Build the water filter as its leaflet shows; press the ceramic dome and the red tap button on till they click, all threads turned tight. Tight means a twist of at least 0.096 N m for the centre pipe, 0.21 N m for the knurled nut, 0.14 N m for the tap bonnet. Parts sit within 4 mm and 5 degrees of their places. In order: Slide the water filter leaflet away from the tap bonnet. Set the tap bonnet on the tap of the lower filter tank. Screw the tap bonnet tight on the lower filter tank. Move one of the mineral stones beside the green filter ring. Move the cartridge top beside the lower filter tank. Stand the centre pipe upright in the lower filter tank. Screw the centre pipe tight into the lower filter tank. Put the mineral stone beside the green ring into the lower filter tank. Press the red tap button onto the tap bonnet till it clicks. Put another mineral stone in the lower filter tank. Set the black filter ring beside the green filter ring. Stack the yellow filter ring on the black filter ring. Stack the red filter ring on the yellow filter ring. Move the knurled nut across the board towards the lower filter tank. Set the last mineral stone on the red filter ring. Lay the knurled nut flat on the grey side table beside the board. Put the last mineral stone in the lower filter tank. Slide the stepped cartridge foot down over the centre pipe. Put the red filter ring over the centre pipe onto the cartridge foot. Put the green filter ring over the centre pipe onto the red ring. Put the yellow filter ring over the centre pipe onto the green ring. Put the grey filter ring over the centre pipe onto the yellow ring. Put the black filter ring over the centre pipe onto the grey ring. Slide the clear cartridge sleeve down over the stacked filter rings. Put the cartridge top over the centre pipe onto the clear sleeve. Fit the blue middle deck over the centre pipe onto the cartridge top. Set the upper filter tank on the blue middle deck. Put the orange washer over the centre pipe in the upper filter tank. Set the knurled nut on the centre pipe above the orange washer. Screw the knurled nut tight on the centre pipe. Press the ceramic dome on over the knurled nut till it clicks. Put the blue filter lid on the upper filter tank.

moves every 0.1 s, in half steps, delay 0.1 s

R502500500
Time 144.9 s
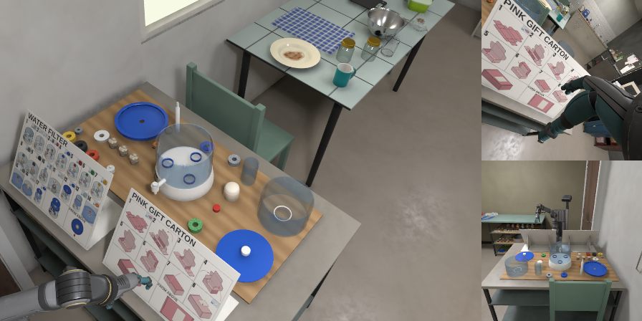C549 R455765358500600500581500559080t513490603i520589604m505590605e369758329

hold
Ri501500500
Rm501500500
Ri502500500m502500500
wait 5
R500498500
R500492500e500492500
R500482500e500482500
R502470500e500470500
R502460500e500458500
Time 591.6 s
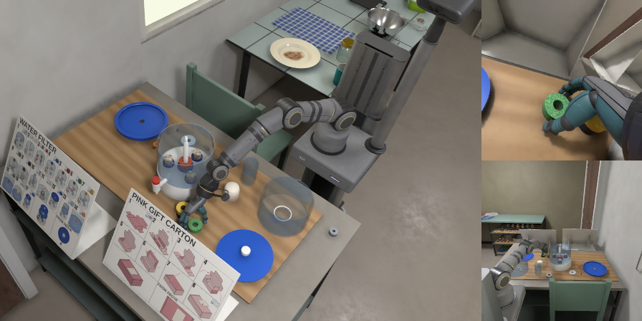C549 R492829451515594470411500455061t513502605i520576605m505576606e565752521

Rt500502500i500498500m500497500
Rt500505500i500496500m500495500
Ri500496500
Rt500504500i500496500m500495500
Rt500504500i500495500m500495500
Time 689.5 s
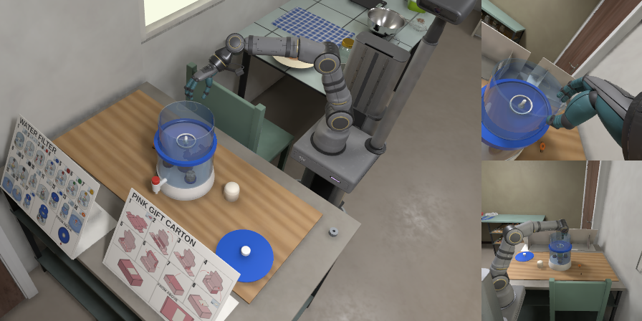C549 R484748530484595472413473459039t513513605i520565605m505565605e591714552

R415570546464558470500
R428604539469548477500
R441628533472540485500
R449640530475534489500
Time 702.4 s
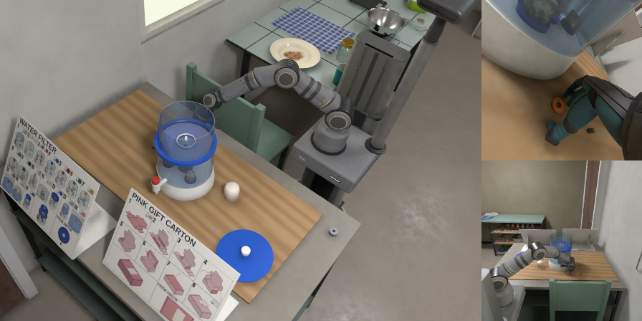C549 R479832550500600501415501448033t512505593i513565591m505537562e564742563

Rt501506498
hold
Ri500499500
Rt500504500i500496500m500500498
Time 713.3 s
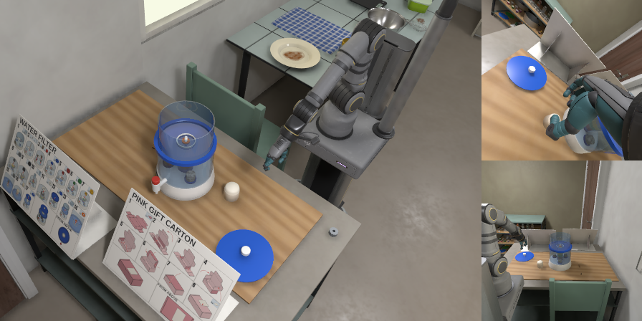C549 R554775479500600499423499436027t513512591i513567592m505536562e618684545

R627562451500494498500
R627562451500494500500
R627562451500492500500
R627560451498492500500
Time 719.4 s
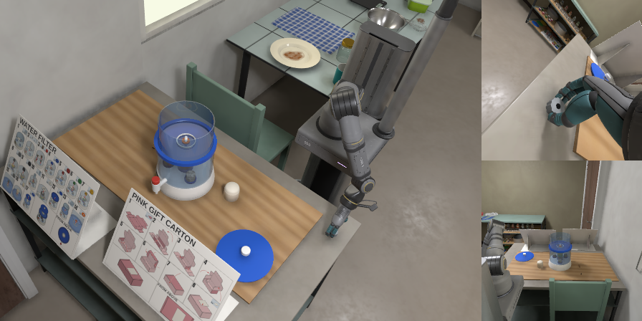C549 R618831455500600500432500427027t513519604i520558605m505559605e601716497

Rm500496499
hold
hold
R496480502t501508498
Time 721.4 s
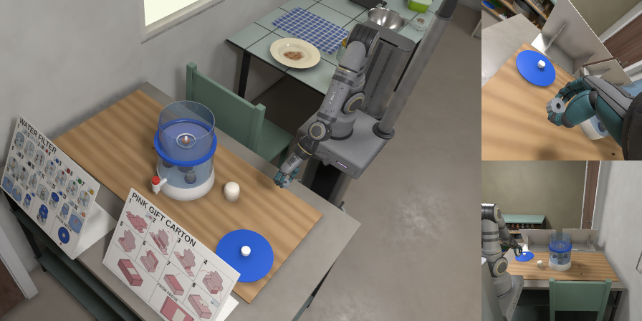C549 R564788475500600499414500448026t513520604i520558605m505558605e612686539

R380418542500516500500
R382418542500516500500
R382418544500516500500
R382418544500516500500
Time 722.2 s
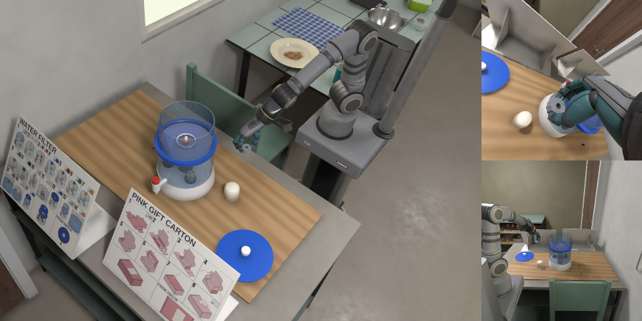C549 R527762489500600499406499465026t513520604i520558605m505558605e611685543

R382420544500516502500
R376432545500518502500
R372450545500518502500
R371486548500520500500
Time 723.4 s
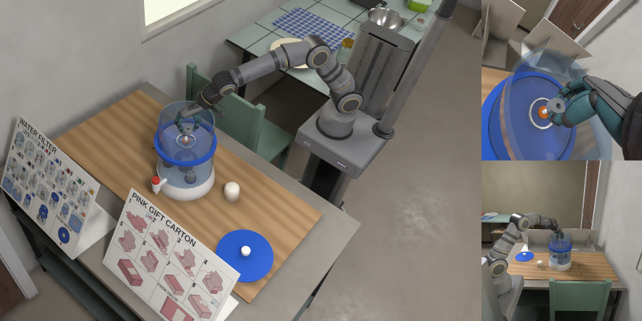C549 R480768507499600499401499488026t513520604i520558605m505558605e578701540

hold
hold
hold
hold
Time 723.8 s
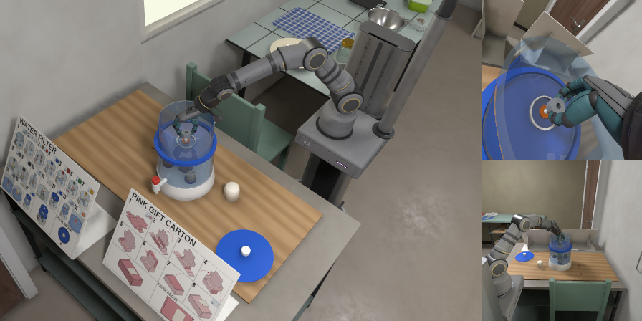C549 R479772508498600498401498489026t513520604i520558605m505558605e576703540

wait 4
R500500498
hold
hold
R500504498
R500510498502500498500
R500516498
R500520500
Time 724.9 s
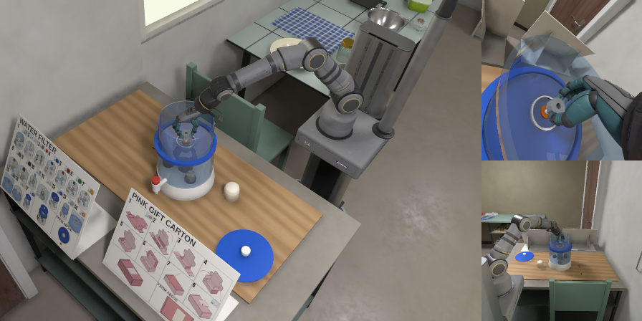C549 R479773507499600499401499489026t513520604i520558605m505558605e576703540

R500518500
R500516500
R500514500
R500514500
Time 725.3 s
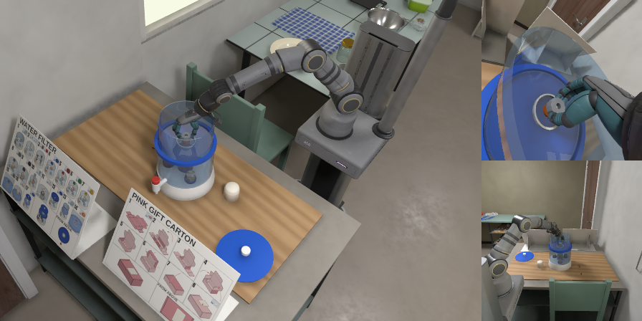C549 R479775507499600499401499489026t513520604i520558605m505558605e575704539

hold
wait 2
Rt501512498i499494499
R500502500500504500500t501516496i499492498m500493498
R500504500500522500500
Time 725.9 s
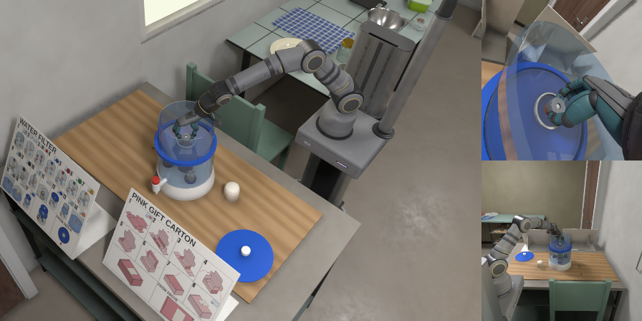C549 R479777507499600499401499489026t513520604i520558605m505558605e574705539

R500504500500548500500t501516496
R500502500500576500500
R500502500500598500500
R500502500500612500500
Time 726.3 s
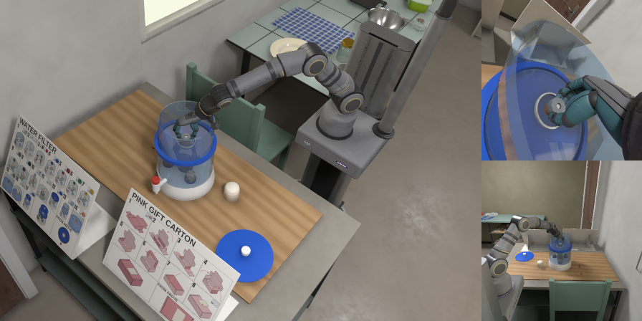C549 R479777507499600499400500507025t512520604i521557605m505558605e575705534

R500502500502616500500
R500502498502606502500
R502502498502588502500
R502502500502558502500t503517496
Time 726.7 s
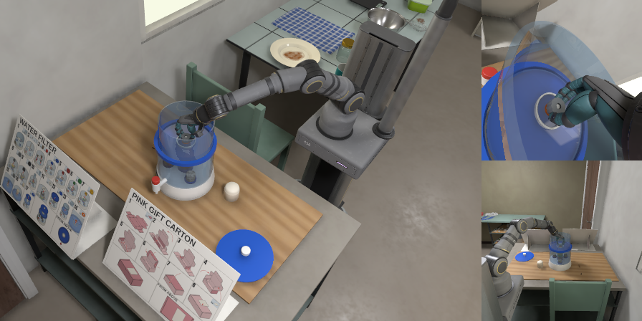C549 R478777507500600499421500561025t512520604i521557605m505558605e573714522

R502502500
hold
hold
hold
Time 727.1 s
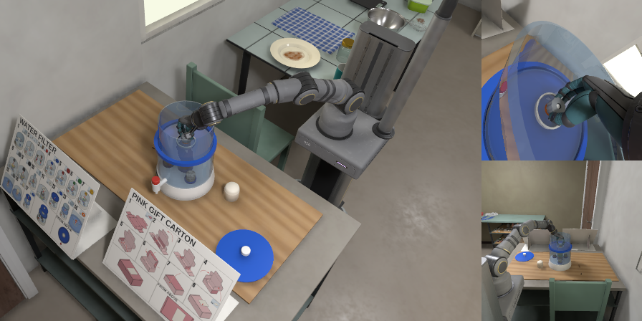C549 R479777507499600500438499579025t512520604i521557605m505558605e570722519

hold
Rt502508498i499496499m500496499
R500502500500498500500t500499500i500499500m500499500
Ri500501500m500501500
R500502500500494500500t500499500i500502500m500502500
R500500500500472500500t500499500i500503500m500503500
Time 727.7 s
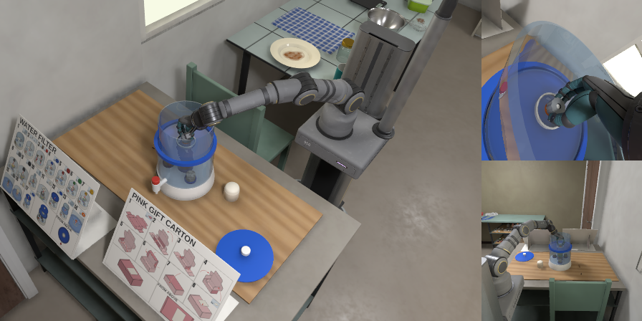C549 R479777507498600500438499578027t512518604i521558605m505559605e570722519

R500496498500444500500t500498500i500503500m500503500
R500496500500408500500t500494500i500505500m500505500e534412548
R500496500500382498500t500495500
R502498500500364498500t500497500i499503500
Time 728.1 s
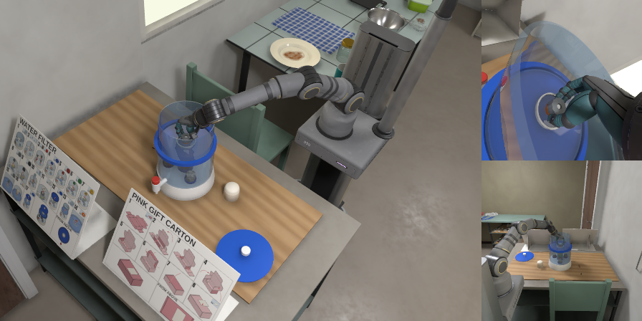C549 R478777507499600500422499562034t512516604i521562605m505563605e573715521

R502498498500356498500
R502498498498354500500
R498496498498354502500
R496492498496354502500
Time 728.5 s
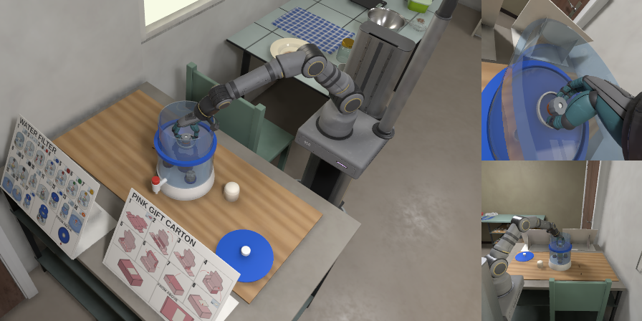C549 R479778507502600500400502493039t512513604i520565605m505565605e574706537

R494488501496356504500
R495486505494372503500
R497490506494396503500
R499494506494432501500
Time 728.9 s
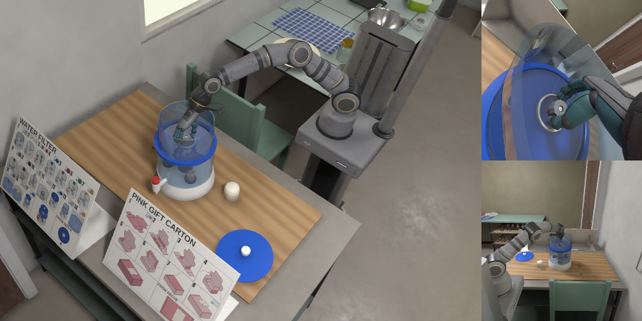C549 R479777506500600502433502426039t512513604i520565605m505566605e566715555

hold
R500500502
hold
hold
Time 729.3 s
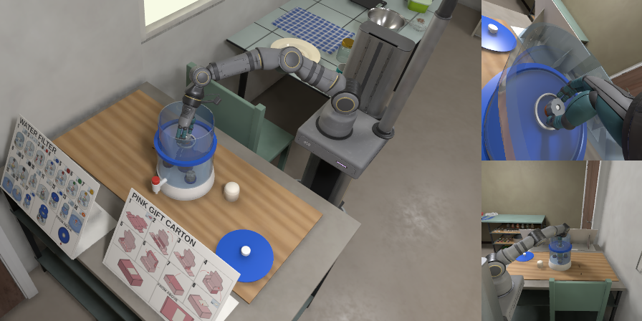C549 R479776507500600500457500410039t512513604i520565605m505566605e561723557

hold
Rt500504500i500498500m500497500
Rt500506500i500495500m500495500
Rm500495500
Rt500504500i500496500m500495500
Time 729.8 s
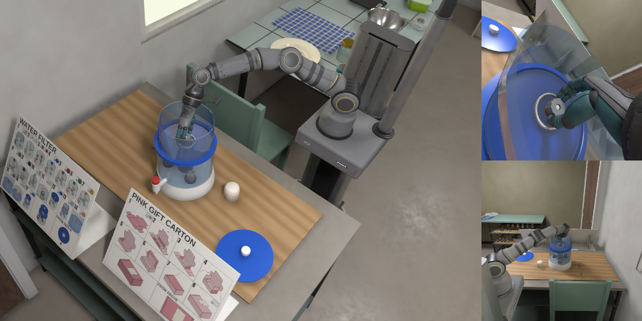C549 R479776507500600500457500409034t512516604i520563605m505563605e561724557

Rt500499500i500496500m500495500
Ri500496500m500495500
Ri500496500m500500499
Ri500495500m500501500
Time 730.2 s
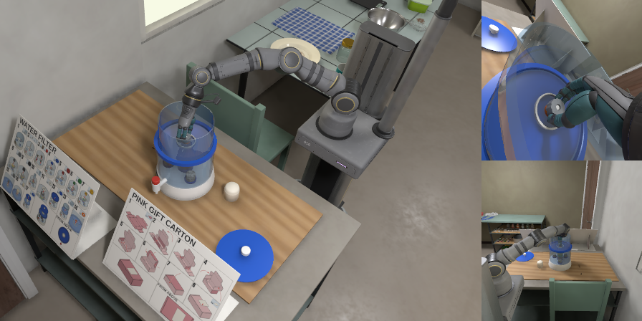C549 R479776507500600500457500410028t512516604i520557605m505558605e561724557

Rt501502500i500499500m500498500
Rt501508499i499498499m500495499
Rt501510498i499497498m500494498
Rt501508499i499496499
R500498500500504500500t501509498
R500498500500526500500t500510498i500495499m499494498
R500498498502556500500
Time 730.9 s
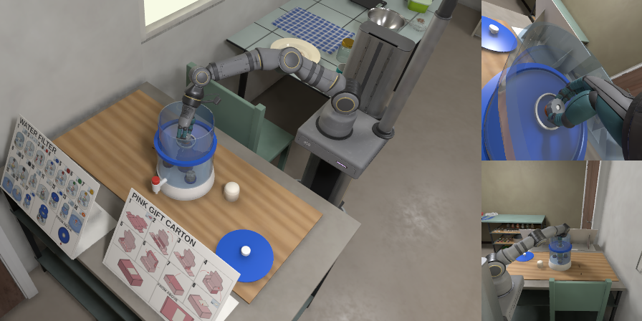C549 R479776507500600500457500410026t513518604i520556605m506557605e561724557

R500500498502594500500
R500502500502620500500t501510498m500494498
R500502500500636500500e561414406
R500502502500644500500t503512498i499495499m500493498
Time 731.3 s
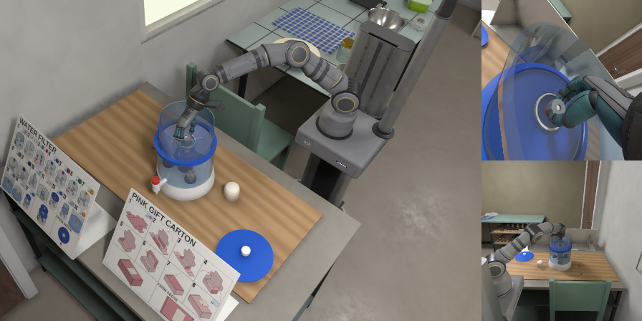C549 R479777507501600501426501433025t511519604i520556605m505557605e567713554

R498500504498646502500t504513497i499494499
R498498504500648504500t504515496m500491497
R498498502502648504500t504514497i498493498
R498498500504646504500i498492498
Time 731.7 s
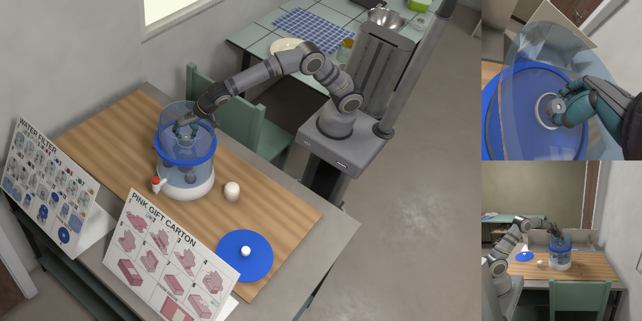C549 R478777507502600499400502503024t512520604i521556605m505557605e574706535

R500498500504628504500t502514497
R502498498504606504500
R502498498504570502500
hold
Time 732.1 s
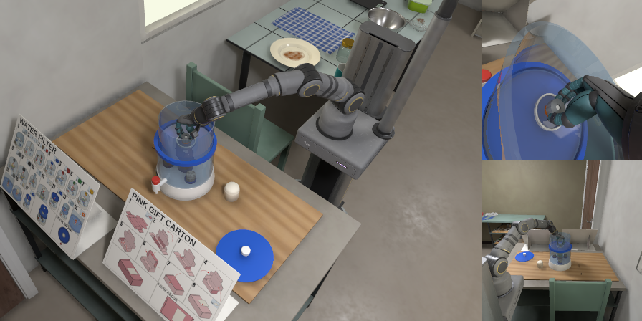C549 R478777508501600499422501563025t513518604i520555605m505556605e571717521

hold
R502498500500504500500t502513497i499495499m500494498
Rt502511498i499496499m500495499
hold
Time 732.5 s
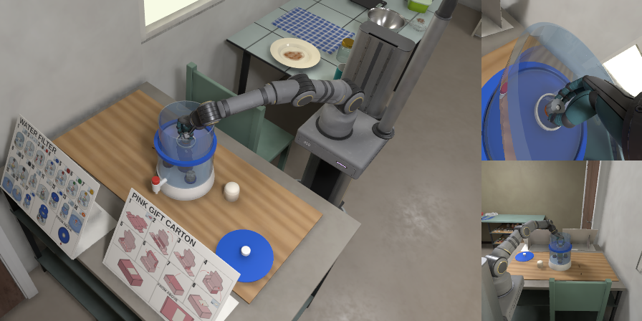C549 R478777508500600500439500579025t512519604i520556605m505556605e569724519

Rt502510498
Rt501508498i499496499m500496498
R500500500500498500500t500503500i500499500m500498500
Rt500499500i500501500m500501500
Rt500499500i500501500m500501500
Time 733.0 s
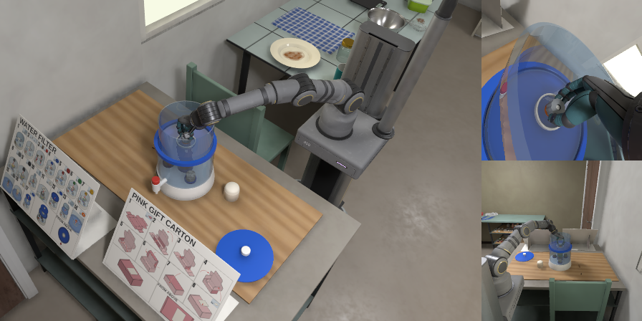C549 R478777508500600500438500579027t512518604i520557605m505558606e569724519

R500500500500494500500t500498500i500502500m500502500
R500500500500472500500t500498500i500502500m500502500
R500500500500444500500t500495500i500507500m500507500
R500498500500410500500t501496500i500507500
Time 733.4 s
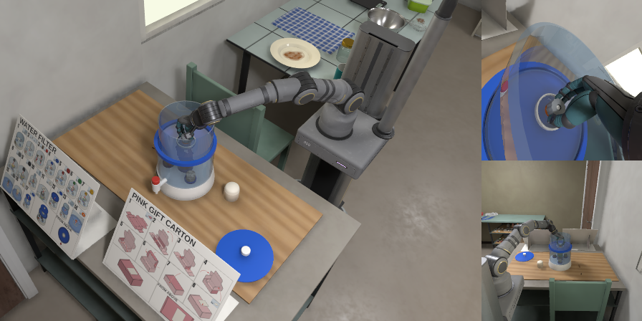C549 R478777507500600500433500574031t512516605i520559606m505560606e569722519

R502498500500384500500t501498500
R502500500498366500500e519420596
R504500500498358500500m500500499
R502498498498354500500
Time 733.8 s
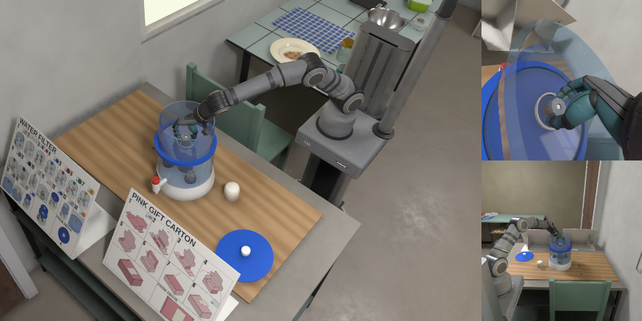C549 R478777507501600500405501532040t512513604i520565606m505566606e575709527

R500496498498352502500
R498492498496352502500
R496488500495356505500
R494486503494372503500
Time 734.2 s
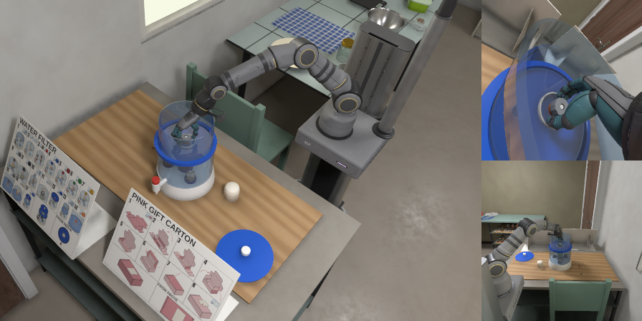C549 R479778507502600502410503456040t513513604i520566606m505565605e570708548

R496490504494396503500
R499496506494432501500
R500500504
hold
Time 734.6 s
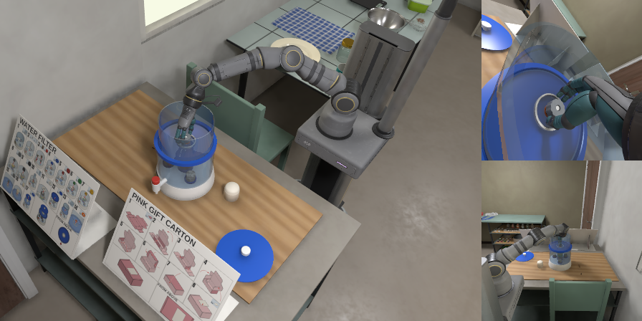C549 R478777507500600500454500411040t513513604i520566606m505565605e562722557

hold
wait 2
Rt500503500i500497500m500498500
Rt500505500i500494500m500495500
Rt500505500
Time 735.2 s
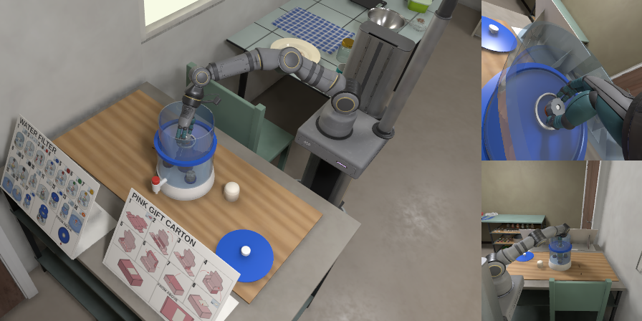C549 R479777507500600499457499410039t513513605i520565606m505565605e561724557

Rt500505500i500494500m500495500
Rt500504500i500494500m500495500
Rt500499500i500494500
Ri500499500m500495500
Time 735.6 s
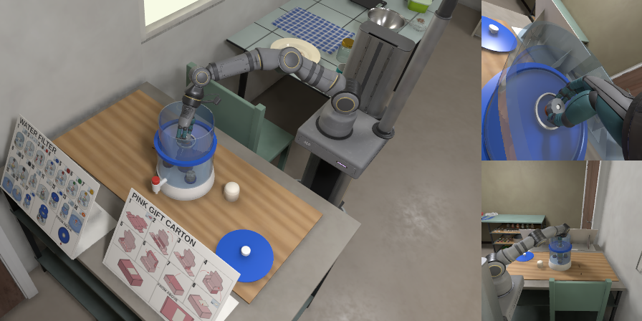C549 R479777507500600500457500410028t513518605i520558606m505559605e561724557

Rt500507499i499497499m500499500
Rt501515497i499494498m500497498
Rt501517496i499493498m500496498
R500498500500504500500m500495498
R498498498500526500500i499491498m500493498
R498498498502556500500
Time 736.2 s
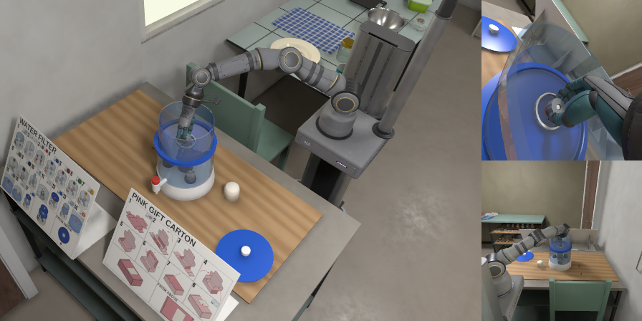C549 R479777507500600500457500410025t512520604i520557606m505558605e561724557

R500500498502594500500t502516496
R500502500502620500500
R500502500500636500500t503517496
R498502502500644502500t503518496
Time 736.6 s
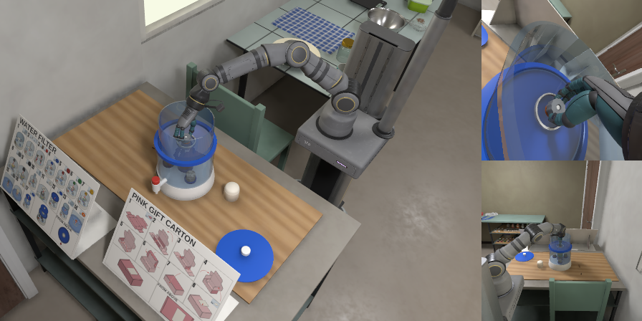C549 R478777507501600501426501433024t511519604i521555606m505557605e567713554

R498500504500646502500t504518496e548472361
R498498502500648504500
R498498502502648504500
R498498502502646504500
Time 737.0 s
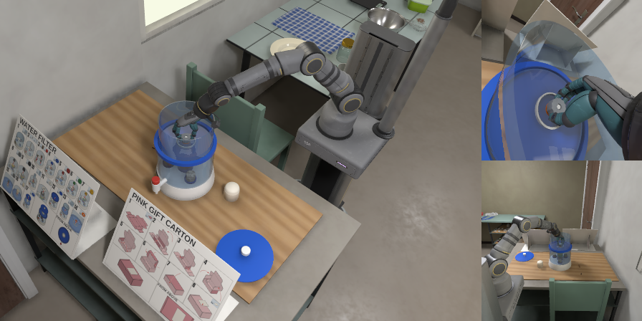C549 R478777507502600499400502503024t512520604i521556606m505557605e574706535

R498498500504630504500i498490497
R500498500504606504500
R502498500504570502500
R502500500
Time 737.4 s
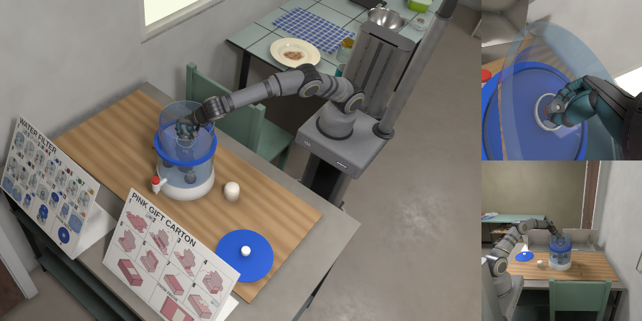C549 R478777508500600499427501568024t512519605i521555605m505557605e571718521

hold
hold
hold
Rt504518495i498492498
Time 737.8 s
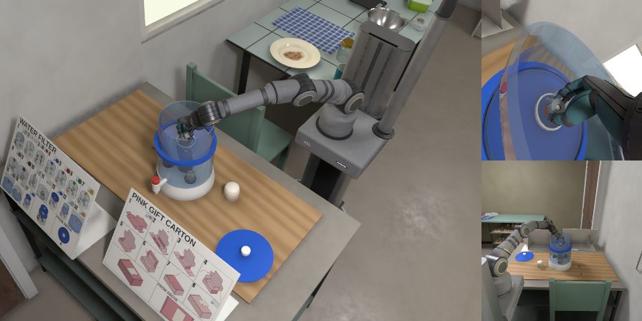C549 R478777508500600500438500579024t512519605i521555605m505557605e569724519

Rt503514496i498494498m500495498
R500498500500498500500t501505499i500498499m500498499
Rt499499500i501500500m500501500
Rt499498500i500501500m500501500
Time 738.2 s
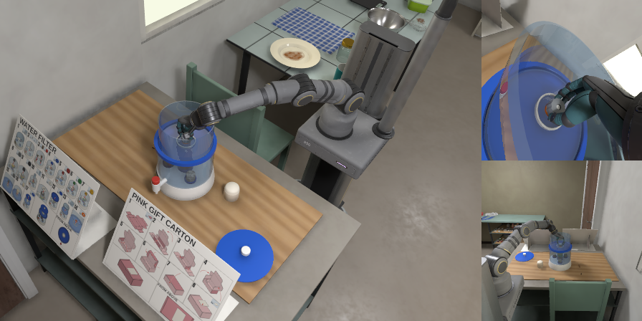C549 R478777508500600500438500579025t512519605i520556605m505557605e569724519

R500500500500494500500t500498500i500501500m500502500
R500500500500472500500t500498500i500502500m500502500
R500500500500444500500t500495500i500507500m500506500
R500500500500410500500i499508500m500506500
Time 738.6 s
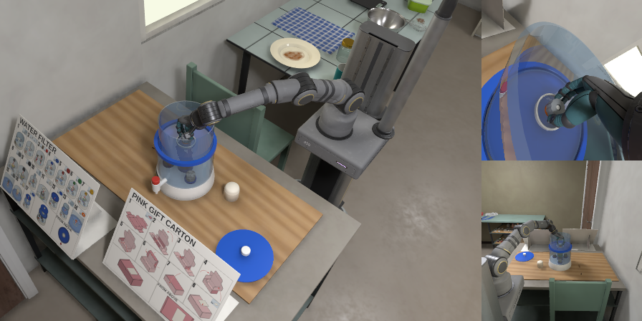C549 R478777508500600500437500578029t512516605i521558606m505559605e569722519

R502500500498382500500t500497500
R502500500498366500500t501499500
R504500498498356500500t501500500
R502498498498354502500e476480642
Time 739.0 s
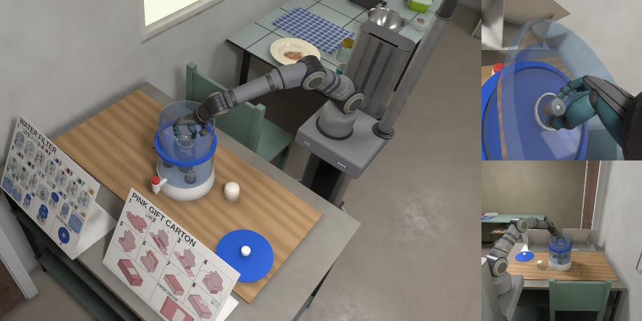C549 R478777508501600500405501532040t512512605i520566606m505565605e575709527

R500496498498354502500
R498490498498354502500
R496486500496356502500t500501500
R496486502494372503500
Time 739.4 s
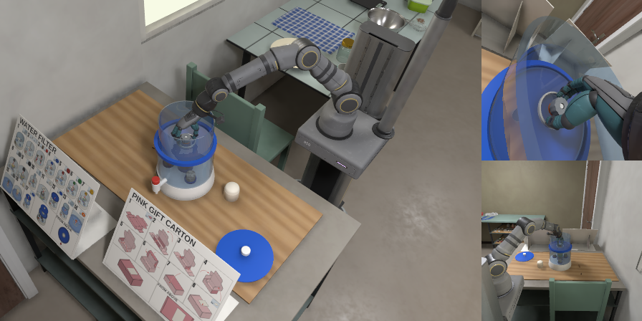C549 R479778507502600502410503456040t513512605i520566606m505565605e570708548

R497490506492396503500
R499494506494432501500
R498498504496462500500
R500500502
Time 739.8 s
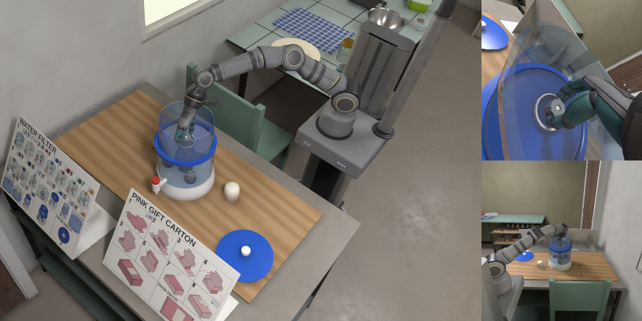C549 R478777507500600500452500413040t513513605i520566606m505565605e562722557

hold
hold
hold
Rt500503500i500497500m500497500
Rt500505500i500494500m500495500
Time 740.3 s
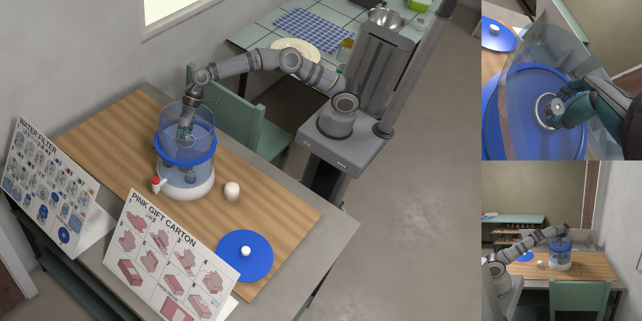C549 R478777507500600500458500409040t513513605i520566606m505565605e561724557

Rt500505500
Rt500505500i500494500m500495500
Rt500505500i500494500m500495500
Rt500500499i500494500m500495500
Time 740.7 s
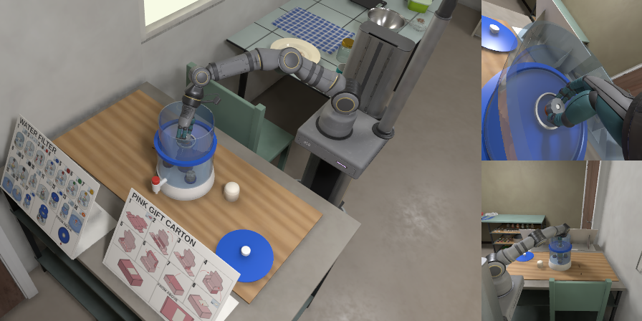C549 R478777507500600500458500409028t513518605i520559606m505559605e561724557

Rt500501500i500498500m500499500
Rt500508498i499496499m500498499
Rt501515497i499494498m500496498
Rt502519495i499492497m500493497
R500500498500506500500
R500498498500528500500i499491498
